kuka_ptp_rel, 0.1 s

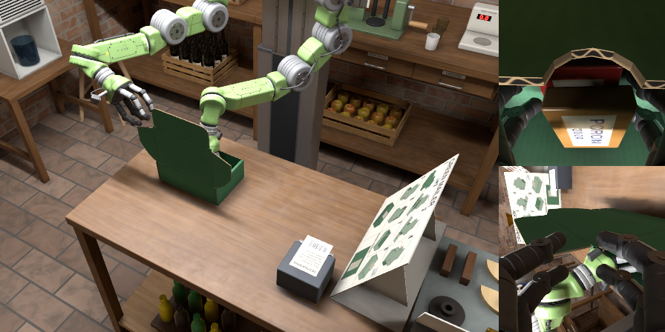R joints 16 21 60 16 110 -133 134, 606 -133 261, 4 87 -50, 5 -50 -87, 27, tips 18 -21 147, 18 22 147, -18 22 147, -18 -22 146. L joints -29 -13 54 54 15 -88 -34, 534 -2 24, 39 -1 -92, 0 100 -1, 77, tips 18 48 146, 18 -45 145, -18 -48 146, -18 48 147. Torso joints 768. Base. Camera 1394 730 1071, -63 -39 -67, -53 85 -1

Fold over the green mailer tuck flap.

R: PTP_REL {A1 -1.06, A2 -2.07, A3 1.86, A4 0.91, A5 -0.53, A6 1.02, A7 0.46}
R: GRIP(27.6)
L: PTP_REL {A1 0.01, A2 -0.08, A3 0.04, A4 0.06, A5 0.01, A6 -0.01, A7 -0.01}
L: GRIP(81.9)
